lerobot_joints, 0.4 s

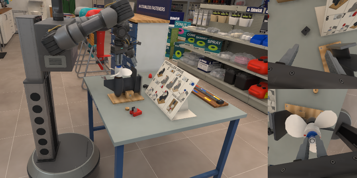R joints 118 5 -102 112 -70 22 73, 421 -24 274, 0 0 -100, -81 -59 0, 18. L joints 112 23 -117 113 -60 -12 -15, 568 149 220, 41 -9 -91, -22 -98 0, 72. Torso joints 691. Base. Camera 299 -1325 676, 16 90 -41, 99 -15 6
{"right_j1.pos": 117.7, "right_j2.pos": 4.5, "right_j3.pos": -102.3, "right_j4.pos": 112.5, "right_j5.pos": -69.7, "right_j6.pos": 21.8, "right_j7.pos": 72.5, "right_grip.pos": 16, "left_j1.pos": 112.3, "left_j2.pos": 23.5, "left_j3.pos": -116.5, "left_j4.pos": 113.2, "left_j5.pos": -59.9, "left_j6.pos": -12.1, "left_j7.pos": -15.3, "left_grip.pos": 65, "t1.pos": 691.3, "forward.pos": 0.0, "left.pos": 0.0, "turn_left.pos": 0.0}

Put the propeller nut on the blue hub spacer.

{"right_j1.pos": 117.4, "right_j2.pos": 4.7, "right_j3.pos": -102.1, "right_j4.pos": 112.5, "right_j5.pos": -70.1, "right_j6.pos": 21.4, "right_j7.pos": 129.6, "right_grip.pos": 0, "left_j1.pos": 112.3, "left_j2.pos": 23.4, "left_j3.pos": -116.5, "left_j4.pos": 113.2, "left_j5.pos": -60.0, "left_j6.pos": -12.0, "left_j7.pos": -15.2, "left_grip.pos": 65, "t1.pos": 690.8, "forward.pos": 0.0, "left.pos": 0.0, "turn_left.pos": 0.0}
